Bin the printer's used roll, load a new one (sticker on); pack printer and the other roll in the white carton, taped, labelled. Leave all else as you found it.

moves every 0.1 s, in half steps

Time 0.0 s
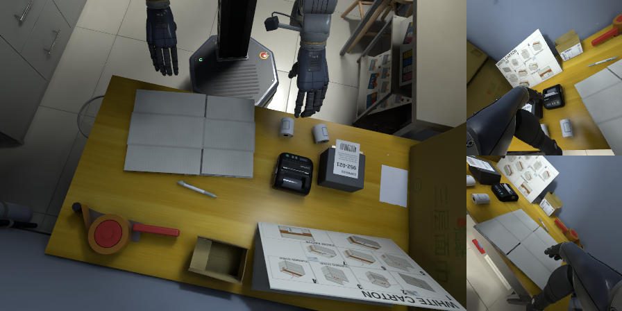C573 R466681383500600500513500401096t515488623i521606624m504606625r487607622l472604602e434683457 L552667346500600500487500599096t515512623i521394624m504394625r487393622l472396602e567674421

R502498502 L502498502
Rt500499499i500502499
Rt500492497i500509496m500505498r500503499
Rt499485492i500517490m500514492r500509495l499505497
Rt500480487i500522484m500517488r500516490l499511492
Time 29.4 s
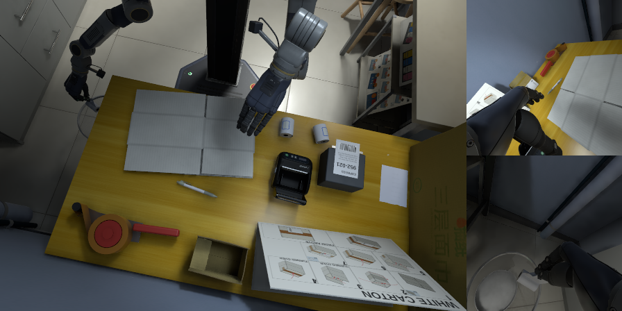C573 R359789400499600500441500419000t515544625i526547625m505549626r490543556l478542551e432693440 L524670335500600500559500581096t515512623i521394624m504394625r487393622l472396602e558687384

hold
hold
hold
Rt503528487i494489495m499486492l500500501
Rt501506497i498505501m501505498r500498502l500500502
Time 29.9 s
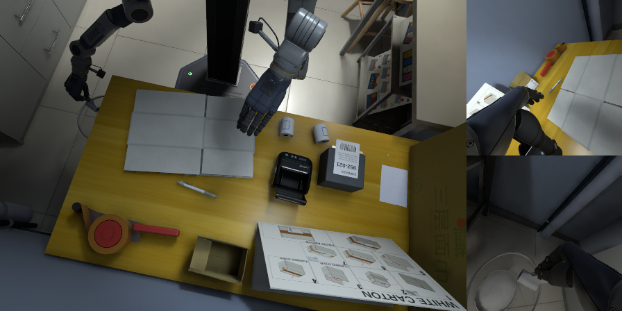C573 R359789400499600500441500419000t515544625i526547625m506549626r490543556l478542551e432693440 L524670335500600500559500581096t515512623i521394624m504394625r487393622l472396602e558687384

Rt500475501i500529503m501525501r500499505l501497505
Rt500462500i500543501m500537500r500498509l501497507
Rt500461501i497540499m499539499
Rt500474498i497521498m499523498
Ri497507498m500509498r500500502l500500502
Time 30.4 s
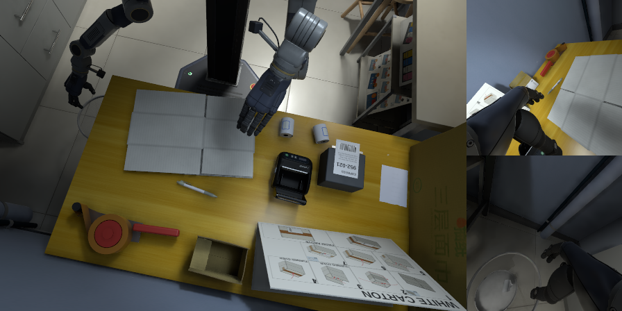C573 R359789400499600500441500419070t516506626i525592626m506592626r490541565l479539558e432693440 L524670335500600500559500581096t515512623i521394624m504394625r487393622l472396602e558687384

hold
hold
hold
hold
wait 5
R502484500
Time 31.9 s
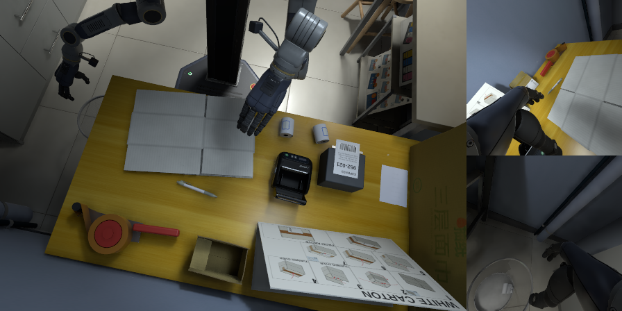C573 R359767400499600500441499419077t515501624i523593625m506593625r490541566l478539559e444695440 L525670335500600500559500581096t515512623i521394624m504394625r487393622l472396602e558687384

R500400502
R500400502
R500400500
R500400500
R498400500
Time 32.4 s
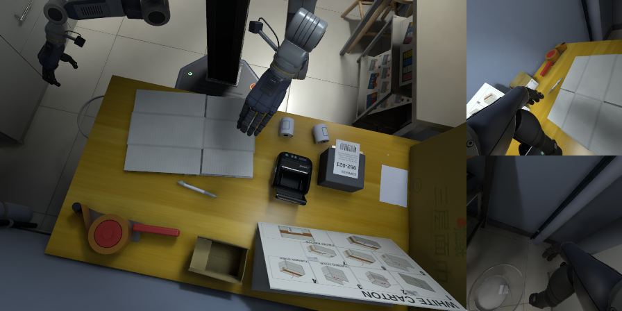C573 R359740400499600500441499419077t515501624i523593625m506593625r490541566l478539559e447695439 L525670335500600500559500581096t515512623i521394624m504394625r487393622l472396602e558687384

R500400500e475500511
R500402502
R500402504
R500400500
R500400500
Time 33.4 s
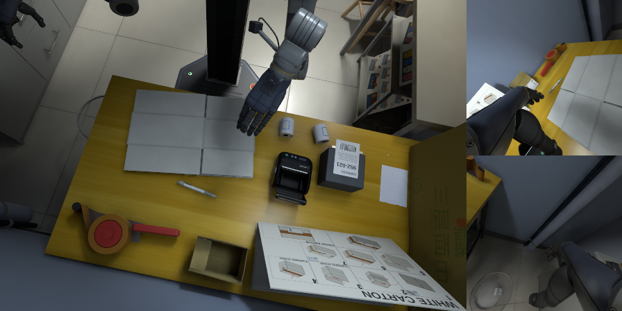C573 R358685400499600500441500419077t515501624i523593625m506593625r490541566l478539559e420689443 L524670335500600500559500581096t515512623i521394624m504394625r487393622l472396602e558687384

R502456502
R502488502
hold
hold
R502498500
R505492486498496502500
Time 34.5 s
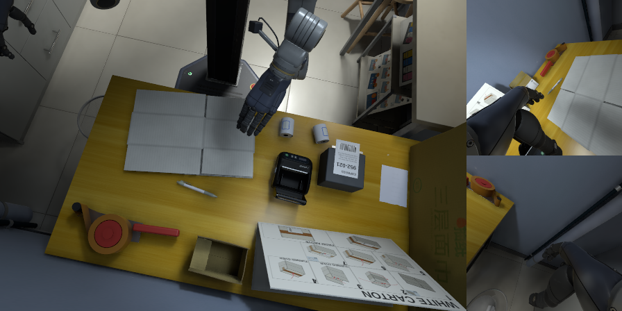C573 R369670376493600495459492409077t515501624i523593625m506593625r490541566l478539559e406682441 L524670335500600500559500581096t515512623i521394624m504394625r487393622l472396602e558687384

R639456364492454504500e444458469
R666468383494452502500e446452461
R681486410498452498500e450450457
R683502440504454496500e455448452
R671512471508458494500e463448452
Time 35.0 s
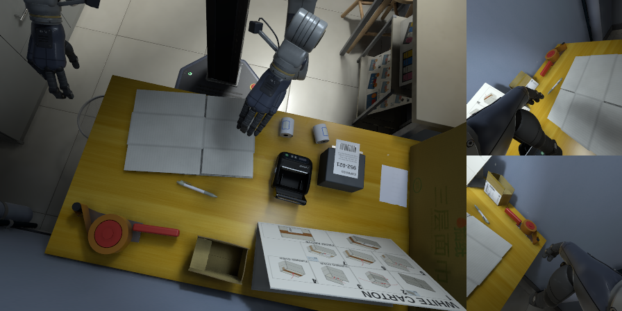C573 R413664347495599491501491400077t515501624i523593625m506593625r490541566l478539559e391668429 L524670335500600500559500581096t515512623i521394624m504394625r487393622l472396602e558687384

R646520494510466493500e472454457
R617522510512472493500e480460463
R585520515510480495500e488470471
R551514513506488498500e495482482
R523506509e498494494
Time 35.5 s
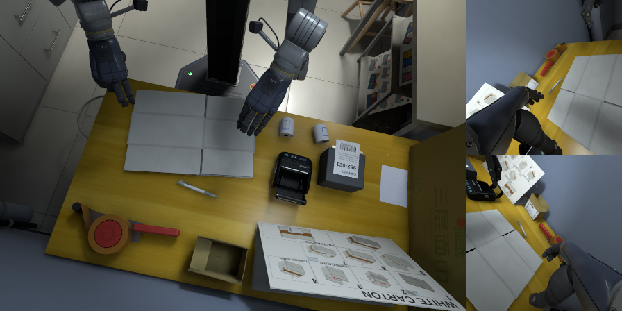C573 R441669349499600500524500403077t515501624i523593625m506593625r490541566l478539559e386658420 L525670335500600500559500581096t515512623i521394624m504394625r487393622l472396602e558687384

R506500504
hold
hold
hold
B499503500
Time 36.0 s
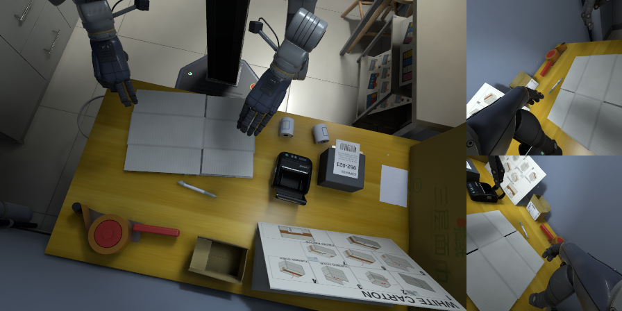C573 R442670349500600500525500403077t515501624i523593625m506593625r490541566l478539559e386658420 L525670335500600500559500581096t515512623i521394624m504394625r487393622l472396602e558687384

B498511500
B497522500
B495533499
B493542499
B492549499
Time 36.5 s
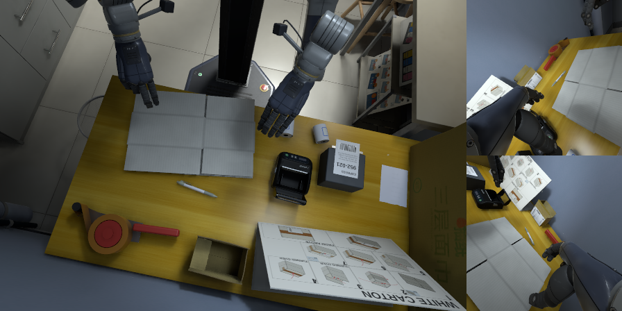C573 R459670349500600500524500403077t515501624i523593625m506593625r490541566l478539559e400658420 L541670334500600500559500581096t515512623i521394624m504394625r487393622l472396602e572687383

B491556499
B490561499
B490563499
B490565499
B490565499
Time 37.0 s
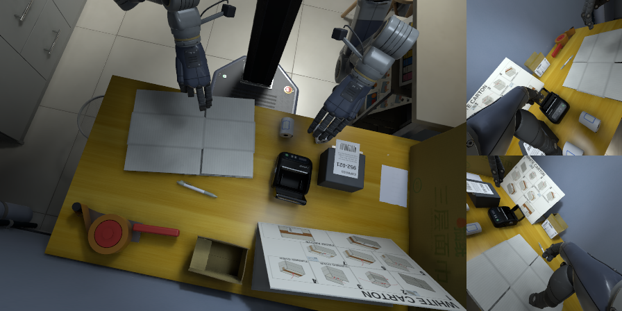C573 R493670348500600500524500403077t515501624i523593625m506593625r490541566l478539559e434658419 L575670333500600500559500581096t515512623i521394624m504394625r487393622l472396602e605687382

B490563499
B490560499
B491555499
B492548500
B494540500
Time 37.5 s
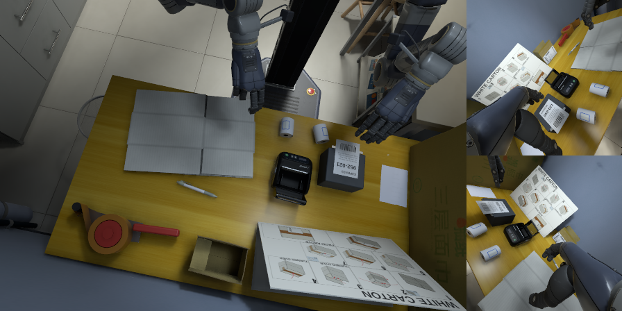C573 R524669347499600500524500403077t515501624i523593625m506593625r490541566l478539559e466658419 L606670332500600500559500581096t515512623i521394624m504394625r487393622l472396602e637687381

B495531499
B497521499
B498510500
hold
hold
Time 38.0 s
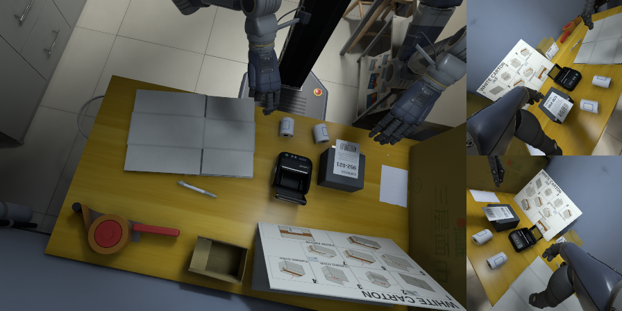C573 R531669347500600500524500403077t515501624i523593625m506593625r490541566l478539559e476658419 L613670331500600500559500580096t515512623i521394624m504394625r487393622l472396602e647687380

hold
hold
hold
hold
hold
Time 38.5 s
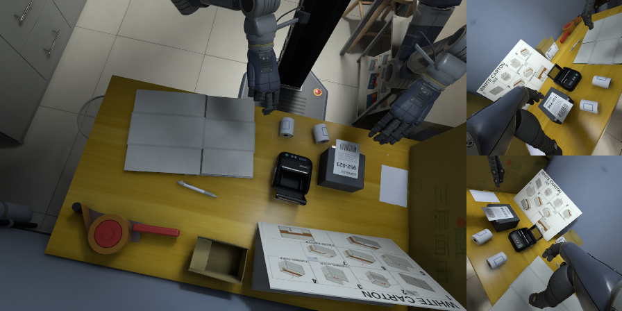C573 R531669347500600500524500403077t515501624i523593625m506593625r490541566l478539559e476658418 L613670331500600500559500581096t515512623i521394624m504394625r487393622l472396602e647687380

hold
R528522498500510500500t500499500i500501500
R556544495500520500500
R568552494500524500500
R568552494500526500500
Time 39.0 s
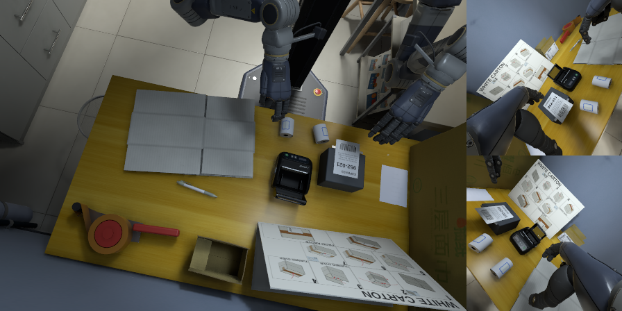C573 R542679345500600500509500400078t515500624i523593625m506593625r490541566l478539559e480663412 L613670331500600500559500580096t515512623i521394624m504394625r487393622l472396602e647687380

R566554494500526500500
R564554494500524500500e546524453
R564552496500524500500e548522455
R560548497500522500500e550522459
R538530498498514500500
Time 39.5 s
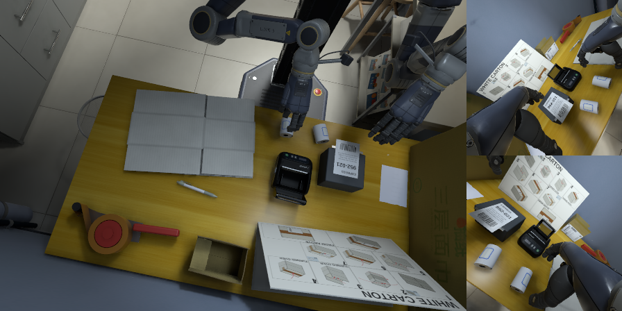C573 R559693344500600501487501401078t515500624i523593625m506593625r490541566l478539559e494670400 L613670331500600500559500580096t515512623i521394624m504394625r487393622l472396602e647687380

hold
hold
hold
hold
hold
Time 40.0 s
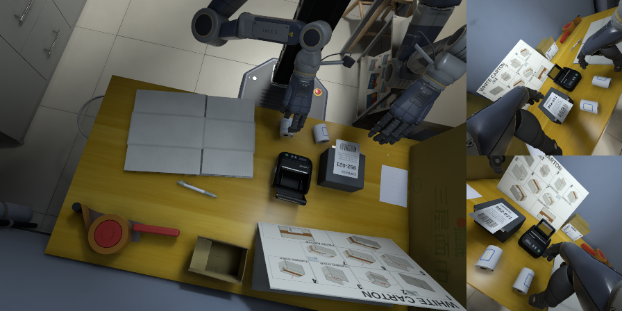C573 R559693344500600500486500401078t515500624i523593625m506593625r490541566l478539559e495670399 L613670331500600500559500580096t515512623i521394624m504394625r487393622l472396602e647687380

R502530502502498500500
R502562502
R500568502e498518534
R500562502e496512528
R500556502
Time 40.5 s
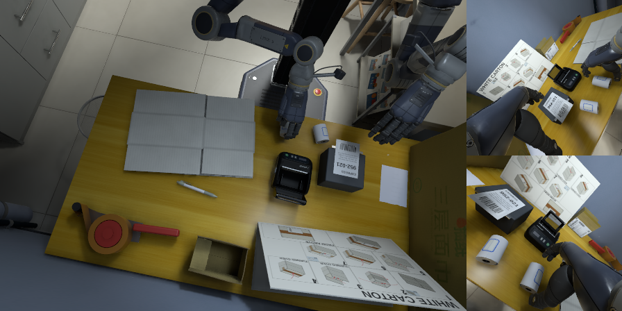C573 R559709344500600501487501401078t515500624i523593625m506593625r490541566l478539559e495674406 L613670331500600500559500580096t515512623i521394624m504394625r487393622l472396602e647687380

R500546502
R502524502
R500506502
hold
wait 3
Rt500506500i500493500m500495500
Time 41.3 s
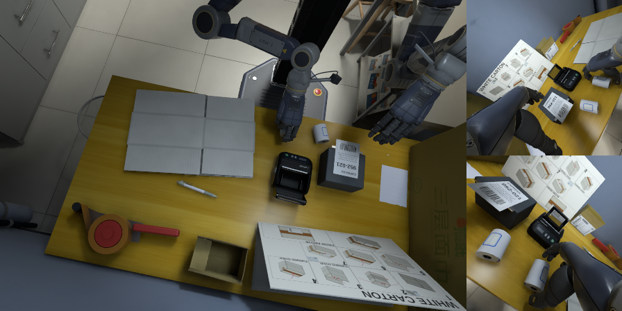C573 R559713344500600501487501401078t515500624i523593625m506593625r490541566l478539559e495676409 L613670331500600500559500580096t515512623i521394624m504394625r487393622l472396602e647687380

hold
Ri500494500m500495500
Rt500505500i500494500m500495500
Rt499505500i500494500m500495500
Rt499505500i500494500m500495500
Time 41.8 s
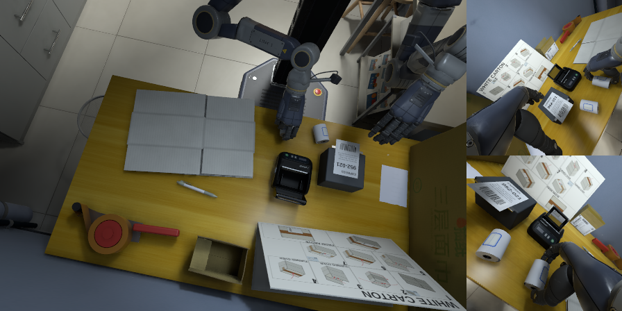C573 R559713344500600501487501401059t515509624i523582625m506584625r490541566l478539559e495676409 L613670331500600500559500580096t515512623i521394624m504394625r487393622l472396602e647687380

Rt500505500i500495500m500495500
Rt500505500i500495500m500495500
Rt500499500i500500501m500495500
Rt500501500m500501500
Rt500506500i500497500m500499500
Rt501513499i500494499m500497499r500500497l501501498
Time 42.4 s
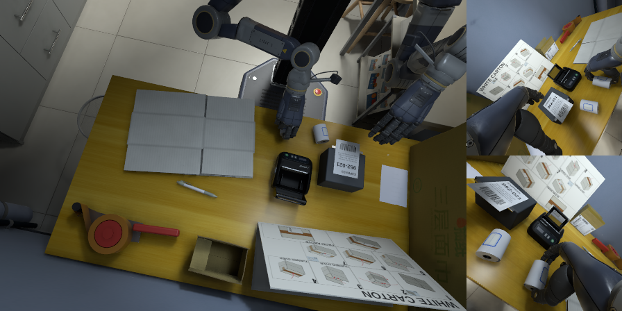C573 R559713344500600501487501401055t515510624i524580626m506581625r490541566l478539559e495676409 L613670331500600500559500580096t515512623i521394624m504394625r487393622l472396602e647687380

Rt501516499i500492499m500493499
Rt501516498i499492499m500492499r500500497l501501497
Rr500500497l501500497
Ri499491499
Rr500500497l500500498
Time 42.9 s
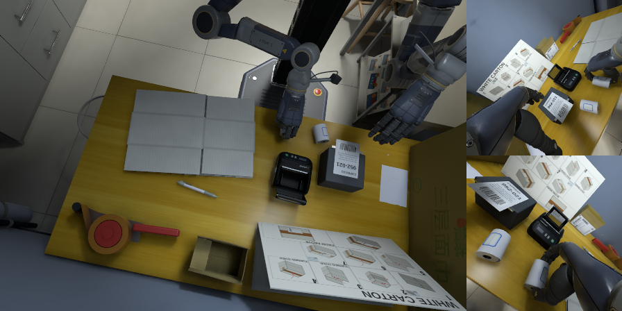C573 R559713344500600501487501401052t515513624i523580625m506580625r490541562l479540556e495676409 L613670331500600500559500580096t515512623i521394624m504394625r487393622l472396602e647687380

Rr500500497l500500498
hold
R500478502t501516498r500501497l500501498
R500442502
R502424498500498500500e498480464
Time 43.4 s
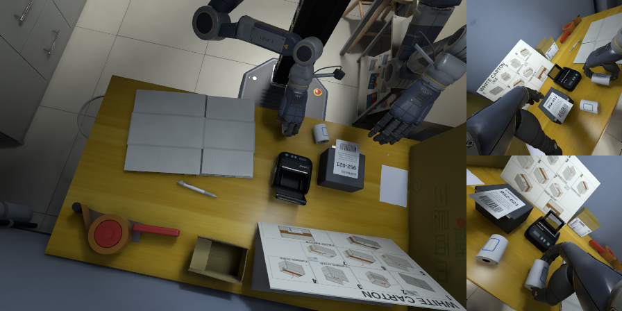C573 R559705344500600500487501401052t515513624i524580626m506580625r490541557l479541552e495675407 L613670331500600500559500580096t515512623i521394624m504394625r487393622l472396602e647687380

R502434496500496500500r499501499l500501499e496476462
R501450490500488502500
R501464482502474502500
R502476472504466502500r500501499l500501499
R502486464504464502500
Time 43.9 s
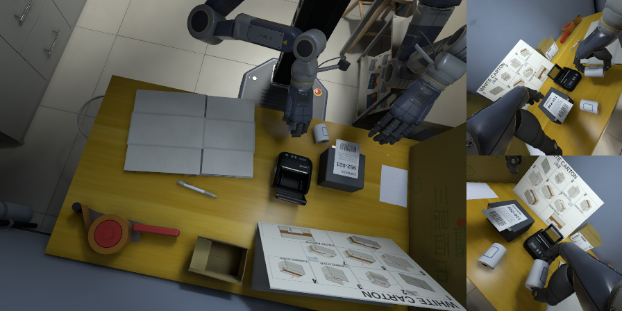C573 R560695338498600503508503400052t515513624i524580626m507580625r490542556l478542551e492668399 L613670331500600500559500580096t515512623i521394624m504394625r487393622l472396602e647687380

R504494460504464502500
R502496462502464502500
R502496464502462502500
R502498466502462502500e491468478
R504498466502464502500
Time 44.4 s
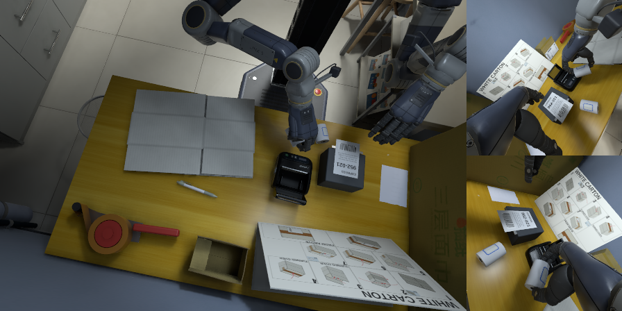C573 R560694328494600505542507410052t515513624i524580626m507580625r490543556l478542551e490660394 L613670331500600500559500580096t515512623i521394624m504394625r487393622l472396602e647687380

R502498466502464504500
R502498466504464504500
R504498466504464502500
R504498464502464502500
R502498464502462502500
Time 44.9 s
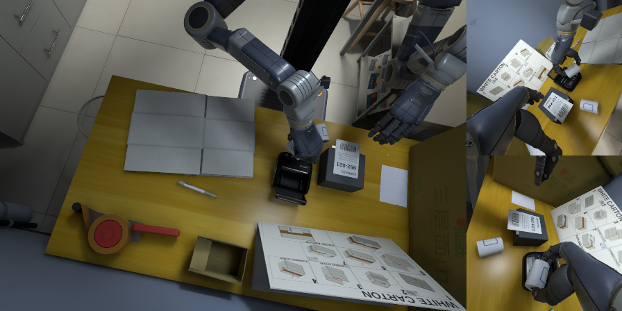C573 R561694318490599506568511427052t515513624i524580626m507580625r490543556l478542551e492653386 L613670331500600500559500580096t515512623i521394624m504394625r487393622l472396602e647687380

R502496466504462502500
R502496468504464502500
R504498464502464504500
R502500458502464504500
R502504456502462502500
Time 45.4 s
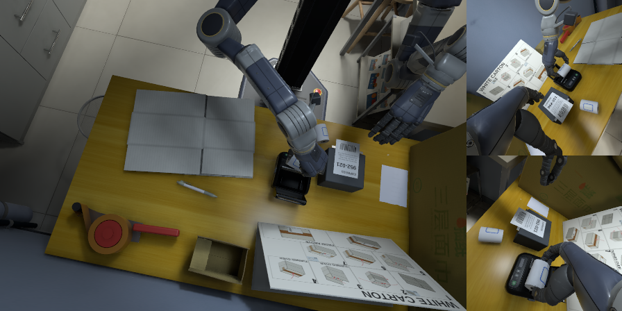C573 R561694306485599506590516459052t515513624i524580626m507580625r490543556l478542551e500648376 L613670331500600500559500580096t515512623i521394624m504394625r487393622l472396602e647687380

R500506460502462502500
R498512464502472502500
R494522462500486502500
R492522472
R495510488
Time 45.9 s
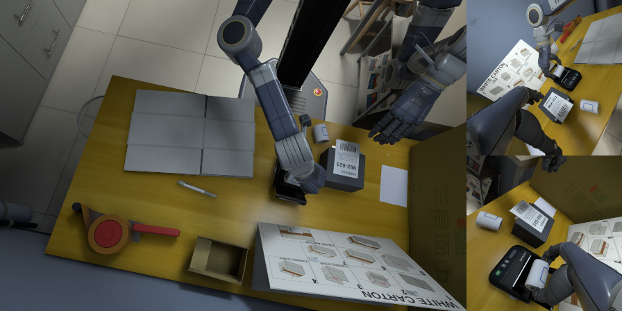C573 R561699297483599504595517475052t515513624i524580626m507580625r490543556l478542551e513644368 L613670331500600500559500580096t515512623i521394624m504394625r487393622l472396602e647687380

hold
R498496502
hold
R498506502e502496498
R498522502500498500500e508500498
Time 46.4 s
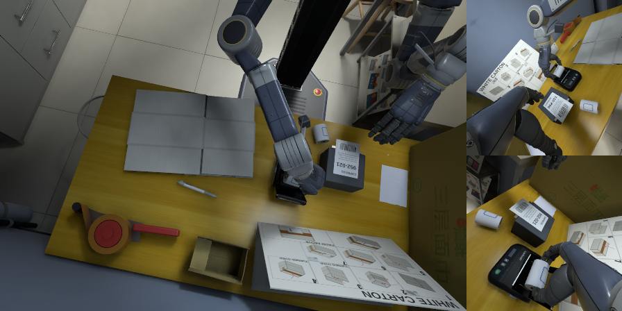C573 R560700296483598504595517475052t515513624i524580626m507580625r490543556l478542551e513644368 L613670331500600500559500580096t515512623i521394624m504394625r487393622l472396602e647687380

R498528502
R500524502
R502514502
R506506502
hold
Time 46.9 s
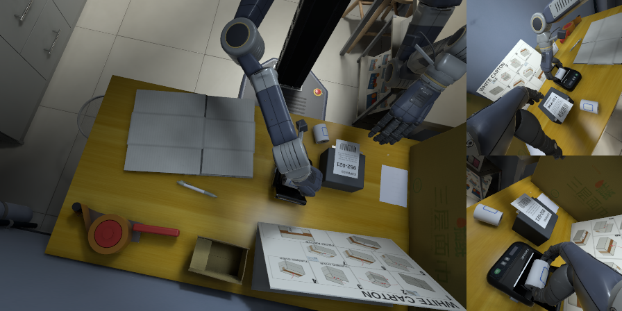C573 R561705296483599504596517476052t515513624i524580626m507580625r490543556l478542551e515646368 L613670331500600500559500580096t515512623i521394624m504394625r487393622l472396602e647687380

R500500502498500496500
R496502502497500490500
R492506504497500484500
R490512507495500482500
R490516507495500482500
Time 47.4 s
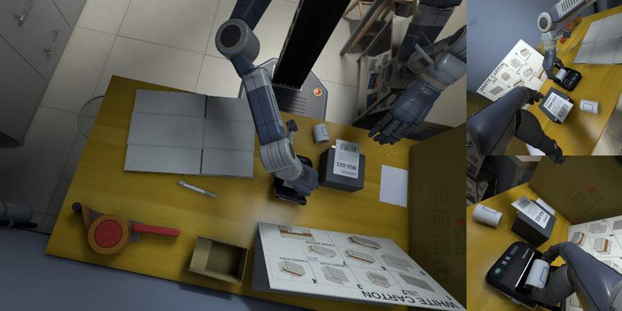C573 R560707296495600501597505476052t515513624i524580626m507580625r490543556l478542551e512650371 L613670331500600500559500580096t515512623i521394624m504394625r487393622l472396602e647687380

R492512504495500486500
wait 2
R500498502
hold
Rt501514499i499492499r500500501l501499501
Rt500507500i500497500m500498500r500499502l500500502
